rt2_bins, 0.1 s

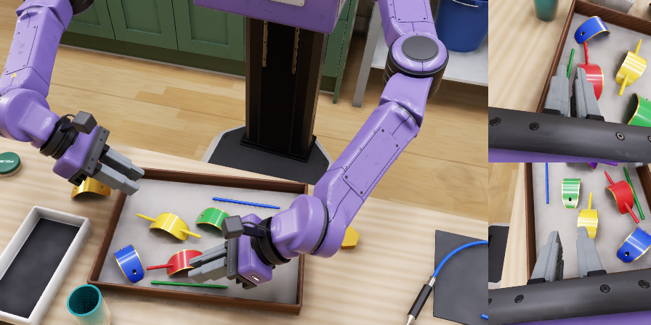R 627 -55 104, -17 72 -67, 97 24 1, 22. L 723 111 65, 28 -75 -60, -94 -35 0, 10. Camera 1045 309 768, -60 -23 -77, -35 94 0

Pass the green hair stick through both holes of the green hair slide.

0 128 128 128 128 128 128 196 128 128 122 128 128 128 227
